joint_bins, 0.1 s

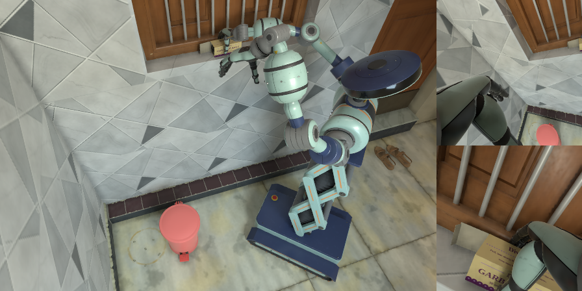R joints 120 15 -122 56 -104 71 -91, 781 -210 1299, 31 -5 -95, 69 -68 25, 82, tips 15 -2 124, 21 95 125, 4 96 125, -12 96 122. L joints -27 141 86 60 101 -110 22, 454 326 1608, 0 0 -100, -100 0 0, 96, tips 15 12 123, 21 -106 124, 4 -106 125, -13 -107 122. Torso joints 499. Camera 150 1110 2301, 27 -55 -79, -89 -45 1

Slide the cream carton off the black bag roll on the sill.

128 129 127 131 127 128 131 192 128 128 128 128 128 128 128 128 128 128 128 128 128 128 128 128 128 128 128 255 128 128 128 128 128 128 128 128 128 128 128 128 128
